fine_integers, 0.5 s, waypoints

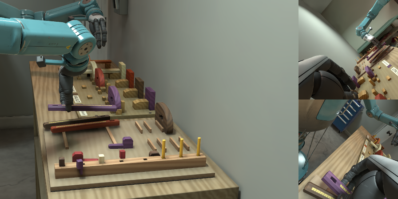R 355 -279 73, 1 2 -100, 3 100 2, 15, tips 15 31 124, 24 61 125, 6 61 125. L 526 161 163, 5 -51 -86, -7 86 -51, 5, tips 15 -37 124, 21 -56 125, 4 -57 125. Base. Camera 220 -1396 424, 30 91 -28, 95 -30 4
35519,-27868,7336,483,31306,354,1467,1519,3114,12417,2433,6065,12537,589,6097,12509,52583,16087,16346,-1296,30008,-8247,497,1498,-3672,12423,2095,-5624,12497,418,-5716,12537,0,0,0

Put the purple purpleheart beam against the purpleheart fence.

35804,-14542,5076,212,31095,453,40,1637,4434,12044,2308,5362,12325,558,5497,12284,52074,15963,16411,-1091,29959,-8569,519,1511,-3648,12419,2094,-5643,12504,422,-5723,12471,-4,-1,1
